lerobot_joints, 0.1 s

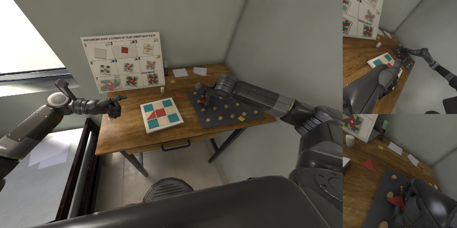R joints 57 60 -64 113 43 -74 66, 488 -282 997, 1 5 -100, 98 -22 0, 18, tips 17 23 107, 17 69 108, 6 44 69, -9 40 62, -21 39 55. L joints 45 54 -49 95 138 -69 14, 371 133 1109, -70 -69 -17, -71 67 21, 0, tips 54 -100 78, 23 -47 56, 6 -37 54, -12 -35 50, -28 -38 62. Torso joints 388. Base. Head -10 52. Camera 66 -13 1473, 60 -11 -79, -17 -98 0
{"right_j1.pos": 57.3, "right_j2.pos": 60.0, "right_j3.pos": -63.8, "right_j4.pos": 112.9, "right_j5.pos": 42.6, "right_j6.pos": -74.0, "right_j7.pos": 65.8, "right_grip.pos": 19, "right_thumb_x.pos": 17.2, "right_thumb_y.pos": 23.3, "right_thumb_z.pos": 106.7, "right_index_x.pos": 17.4, "right_index_y.pos": 68.9, "right_index_z.pos": 107.9, "right_middle_x.pos": 6.3, "right_middle_y.pos": 43.6, "right_middle_z.pos": 69.4, "right_ring_x.pos": -9.4, "right_ring_y.pos": 39.8, "right_ring_z.pos": 61.7, "right_little_x.pos": -20.9, "right_little_y.pos": 39.2, "right_little_z.pos": 55.4, "left_j1.pos": 45.3, "left_j2.pos": 54.3, "left_j3.pos": -48.8, "left_j4.pos": 95.2, "left_j5.pos": 138.1, "left_j6.pos": -69.3, "left_j7.pos": 14.1, "left_grip.pos": 0, "left_thumb_x.pos": 54.3, "left_thumb_y.pos": -99.8, "left_thumb_z.pos": 77.7, "left_index_x.pos": 22.8, "left_index_y.pos": -46.7, "left_index_z.pos": 56.4, "left_middle_x.pos": 5.8, "left_middle_y.pos": -37.4, "left_middle_z.pos": 54.4, "left_ring_x.pos": -12.1, "left_ring_y.pos": -35.1, "left_ring_z.pos": 49.7, "left_little_x.pos": -28.3, "left_little_y.pos": -38.1, "left_little_z.pos": 61.9, "t1.pos": 388.2, "forward.pos": 0.0, "left.pos": 0.0, "turn_left.pos": 0.0, "pan.pos": -10.1, "tilt.pos": 52.0}

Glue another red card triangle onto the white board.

{"right_j1.pos": 58.2, "right_j2.pos": 60.0, "right_j3.pos": -63.3, "right_j4.pos": 113.0, "right_j5.pos": 43.6, "right_j6.pos": -75.0, "right_j7.pos": 65.3, "right_grip.pos": 3, "right_thumb_x.pos": 17.6, "right_thumb_y.pos": 26.5, "right_thumb_z.pos": 105.5, "right_index_x.pos": 18.1, "right_index_y.pos": 64.5, "right_index_z.pos": 106.4, "right_middle_x.pos": 6.3, "right_middle_y.pos": 43.6, "right_middle_z.pos": 67.5, "right_ring_x.pos": -9.5, "right_ring_y.pos": 39.8, "right_ring_z.pos": 60.0, "right_little_x.pos": -20.8, "right_little_y.pos": 39.1, "right_little_z.pos": 54.4, "left_j1.pos": 45.3, "left_j2.pos": 54.3, "left_j3.pos": -48.9, "left_j4.pos": 95.2, "left_j5.pos": 138.1, "left_j6.pos": -69.3, "left_j7.pos": 14.2, "left_grip.pos": 0, "left_thumb_x.pos": 54.3, "left_thumb_y.pos": -99.8, "left_thumb_z.pos": 77.8, "left_index_x.pos": 22.9, "left_index_y.pos": -48.6, "left_index_z.pos": 55.2, "left_middle_x.pos": 5.5, "left_middle_y.pos": -41.5, "left_middle_z.pos": 54.5, "left_ring_x.pos": -12.5, "left_ring_y.pos": -37.2, "left_ring_z.pos": 47.4, "left_little_x.pos": -28.6, "left_little_y.pos": -39.5, "left_little_z.pos": 59.5, "t1.pos": 388.2, "forward.pos": 0.1, "left.pos": 0.0, "turn_left.pos": 0.0, "pan.pos": -10.0, "tilt.pos": 51.9}
